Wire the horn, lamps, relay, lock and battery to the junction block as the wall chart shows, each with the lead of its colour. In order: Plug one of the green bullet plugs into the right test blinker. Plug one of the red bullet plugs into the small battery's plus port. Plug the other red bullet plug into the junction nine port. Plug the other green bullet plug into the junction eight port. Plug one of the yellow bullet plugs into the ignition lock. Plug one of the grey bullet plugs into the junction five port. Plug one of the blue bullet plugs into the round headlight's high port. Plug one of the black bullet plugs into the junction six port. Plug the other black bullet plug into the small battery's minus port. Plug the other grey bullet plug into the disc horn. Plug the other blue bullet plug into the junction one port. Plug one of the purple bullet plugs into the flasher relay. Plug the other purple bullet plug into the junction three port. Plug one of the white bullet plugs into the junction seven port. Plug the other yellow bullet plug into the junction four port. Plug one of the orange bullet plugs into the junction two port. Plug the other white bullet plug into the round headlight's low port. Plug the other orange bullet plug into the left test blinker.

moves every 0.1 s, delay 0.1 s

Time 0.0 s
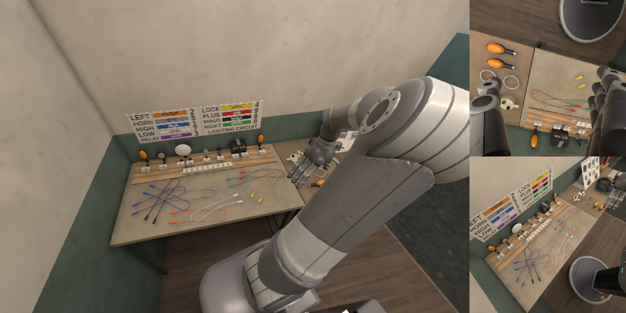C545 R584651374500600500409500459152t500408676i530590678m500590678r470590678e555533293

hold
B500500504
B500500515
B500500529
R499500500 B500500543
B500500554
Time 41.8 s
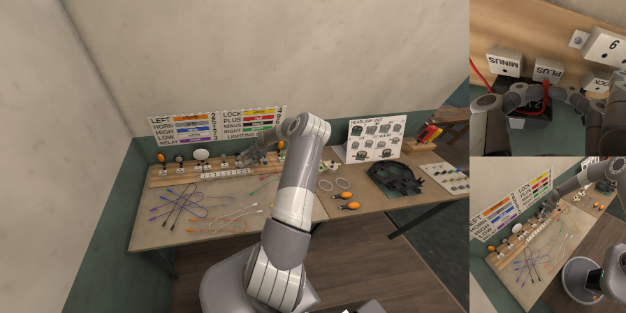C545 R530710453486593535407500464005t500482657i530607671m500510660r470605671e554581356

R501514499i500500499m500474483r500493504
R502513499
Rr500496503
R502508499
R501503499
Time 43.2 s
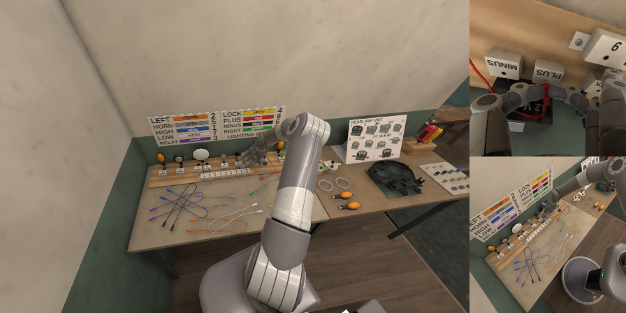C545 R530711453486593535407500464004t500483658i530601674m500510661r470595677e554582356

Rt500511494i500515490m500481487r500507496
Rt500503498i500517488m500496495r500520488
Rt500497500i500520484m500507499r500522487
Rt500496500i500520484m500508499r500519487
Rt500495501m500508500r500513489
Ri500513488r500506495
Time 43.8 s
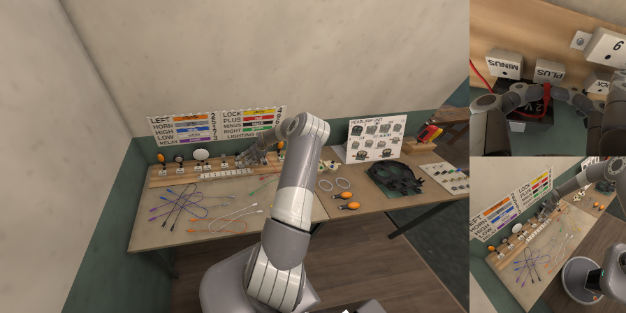C545 R531711453487593535406500465011t500481657i530615665m500515660r470618663e553581356

Ri500505495m500501500r500505496
Ri500501499r500505496
R501499500t500499501i500502498r500504496
R501497499
R501495499t500501500i500502498
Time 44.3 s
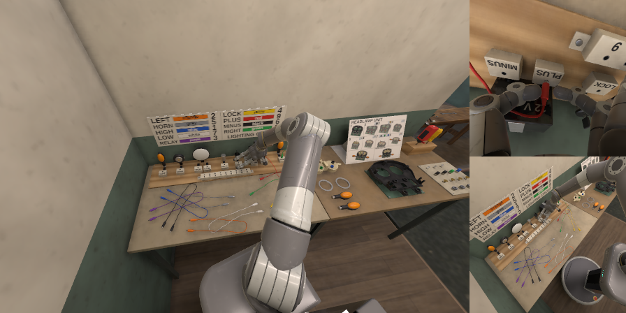C545 R531711453487593535407500464018t500478658i530623658m500519660r470622659e554582356

R500495500r500504496
hold
R500499500
Rt500504500i500502498m500496501r500503497
Rt500505500
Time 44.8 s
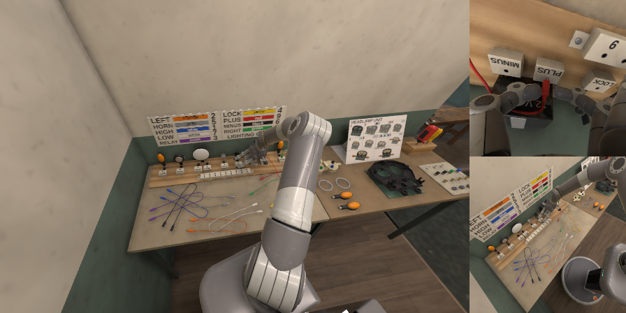C545 R531709452486593535407500464017t500478658i530623659m500519660r470621660e554580355

Rt500505500i500502498m500495500
Rt500499500m500494500r500504496
Rm500495500
Rt500500499m500499499
Rt500506497i500501499m500493495r500502498
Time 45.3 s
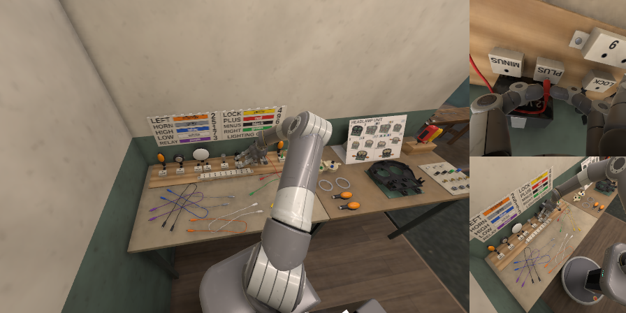C545 R531709452486593535407500464008t500481658i530622659m500512661r470620661e554580355

Rt500510496i500496503m500489493r500498502
Ri500492506r500494505
R500501500i500492507r500493505
R500503500t500507496i500495504m500488494r500493505
R500505500t500508496i500498501m500487493r500494504
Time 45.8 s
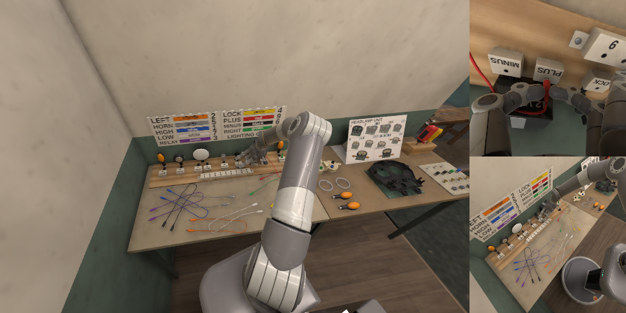C545 R531709453486593535407500464005t500483658i530611668m500512659r470615665e554580355

R500507500t500510495i500497502m500485491r500493504
R500509499t500511494i500497502m500482490r500493504
R500511499t500512493i500496503m500480488r500494504
R500512499t500514492m500478486r500493504
R500513499499499500500t500515492i500498501m500476485
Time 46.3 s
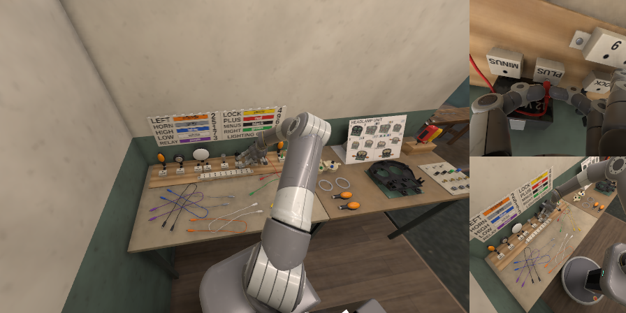C545 R531711453486592536407500464005t500484657i530609670m500512659r470605672e554582356

Ri500500499r500498501
R501509498r500498500
R501505498
R500501498t500515491r500498501
R500500498r500496502
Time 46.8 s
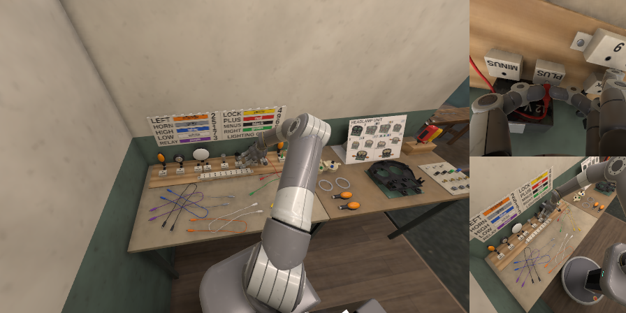C545 R531712453486593535407500464005t500484657i530602674m500512659r470599675e555582356

hold
Rt500516491m500475484
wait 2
R500502499
R500504499
R500505499
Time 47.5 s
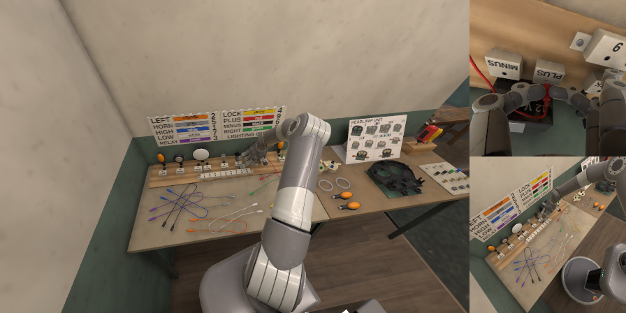C545 R531711453486593535407500464004t500484658i530601674m500512660r470595676e554582356

R500506499
R500507499
R500508499
R500510499
R500511498
hold
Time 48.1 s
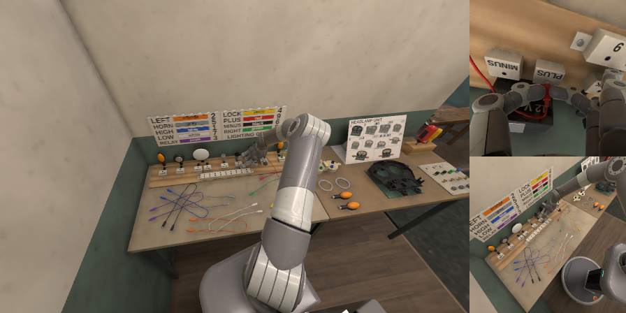C545 R531712454486592536407500464005t500484658i530601674m500512660r470595676e554582356

R500512498
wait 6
R501512497
R501512496
hold
R501513496
R502513497
R500513497
R499512497
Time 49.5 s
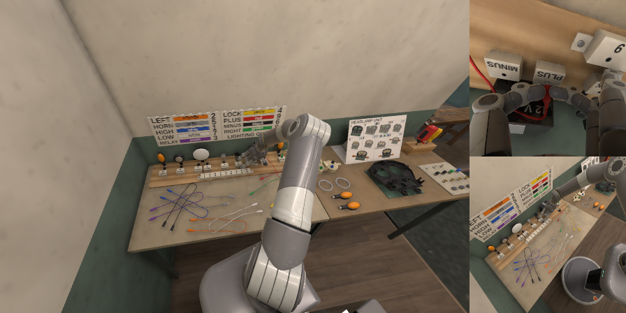C545 R531712453486592536407500464005t500484658i530601675m500512660r470595676e555583356

R499512497
R500512497
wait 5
R500508498
R501504499
R501500499
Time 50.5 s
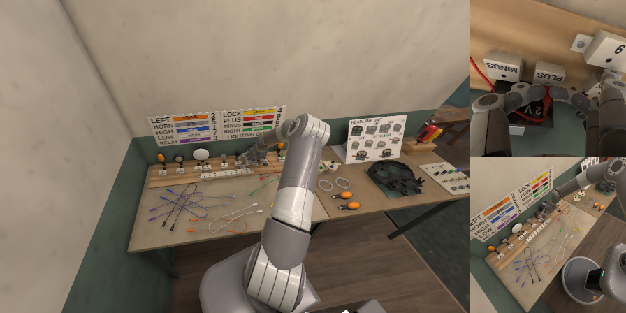C545 R531712453486593535407500464005t500484658i530600675m500512660r470595676e554583356

R501497499
R500493499500501500500
R500491499500503500500t500516490i500508495m500474482
R500493499499504500500t500515491m500475484r500499500
R500497500499504500500t500512493i500505497m500480488r500497501
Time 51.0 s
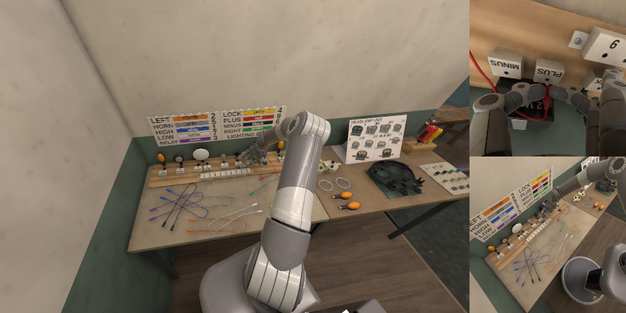C545 R531710453487593536405500467004t500485658i530602674m500512661r470595676e553580355

R500502500t500508495i500503498m500485492r500496501
R499505499i500503498m500486492r500499501
R499506500r500501500
R500506500i500504497
R500505500
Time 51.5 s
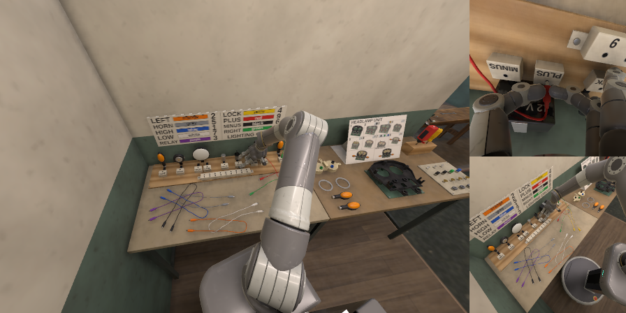C545 R531711452488593535405499470004t500484658i530603673m500512661r470593677e552580356

R500503500
R500504499t500509495i500506496m500485491r500501499
R500505499t500511494m500482489
R500506499t500512493m500480488
R500508499t500514492m500478486
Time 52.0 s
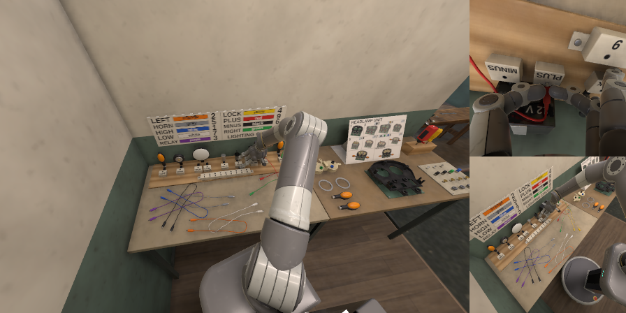C545 R531712453488593536405500470004t500484658i530603674m500512661r470594677e552581357

R500508499t500515491m500476484r500501500
R500508499t500517490m500473482
hold
Rt500516490
Rm500476484
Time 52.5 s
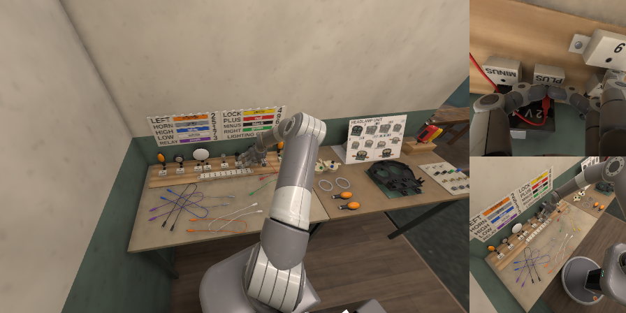C545 R531714453488593535405500470001t500485658i530603673m500510659r470595676e551582357

hold
hold
R500503500
R500500500
R500496501t500514492m500478486
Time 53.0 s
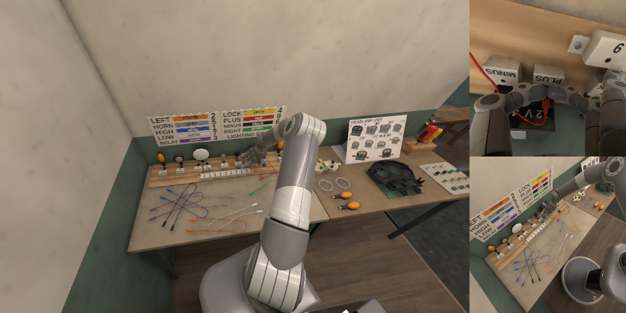C545 R531713452489593535404499471000t500487657i530603673m500508659r470595677e551582357

R500492501
R500488500t500516490m500476484
R500485498t500513492i500504497m500480487r500499500
R501486497t500510494i500503498m500485491r500496501
R501488496t500508495m500488493r500497501
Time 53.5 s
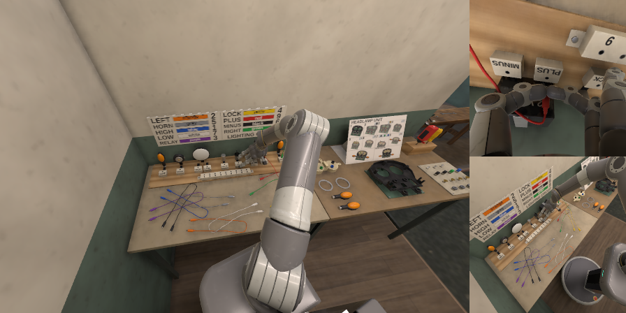C545 R531708452488593535405500470000t500487658i530602674m500508660r470594677e552579355

R501492498i500505497r500499500
R500498499r500502499
hold
hold
hold
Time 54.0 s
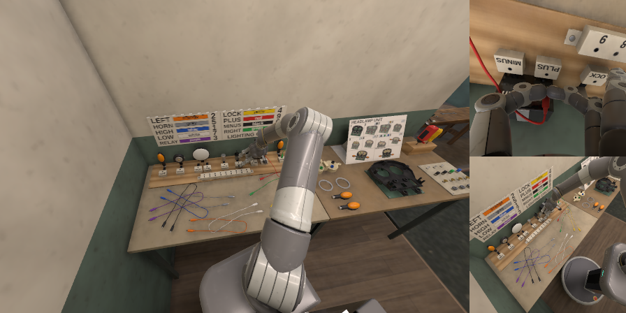C545 R531705451488593535405499470000t500487658i530606672m500508660r470593676e552576353

hold
hold
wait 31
R501495494497503502500
R503490487494507504500
R506489474489513508500t500509494i500502499m500487492r500501500
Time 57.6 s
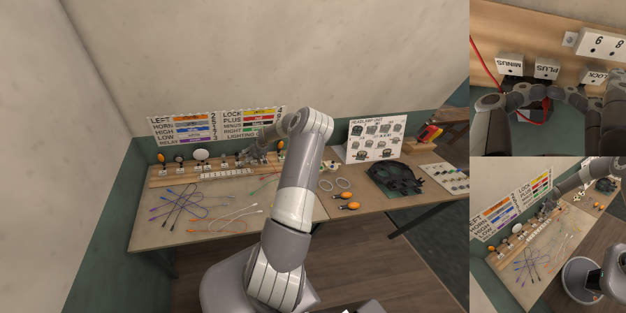C545 R532704449488594533404497474000t500487658i530606671m500508660r470593676e553575353

R507491462484517513500t500510494m500486491
R509494455483519514500t500511494m500484491
R510496451483520513500t500512493m500482489
R509499448483520510500t500514491m500480486
R509502448483520508500t500514491m500480486
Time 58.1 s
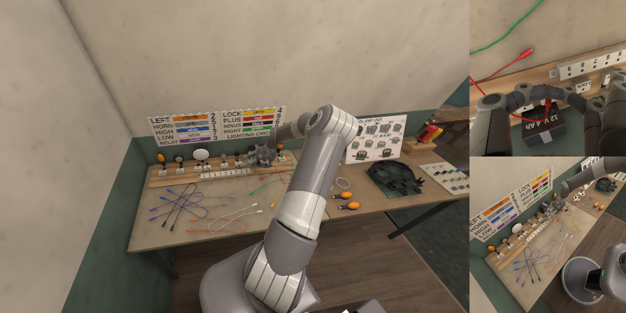C545 R536700426475596512404473512000t500488658i530608670m500506659r470594676e562569344

R509507448483520506500t500515490m500478484
R508508459486516504500
R504504480492507502500m500478485
hold
hold
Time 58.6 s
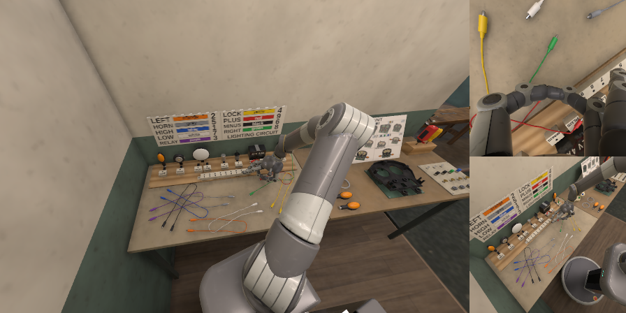C545 R539702406469595499414472542000t500489657i530608670m500506659r470594676e566565338

Rt500512492i500497502m500481487r500495502
R501498501t500510493i500496502m500484489r500494502
R502492504501497500500t500503496i500503498m500493494r500507497
R504490510502492499500t500493499i500508494m500508499r500521489
R510497522504485498500t500487501i500517487m500516502r500525486
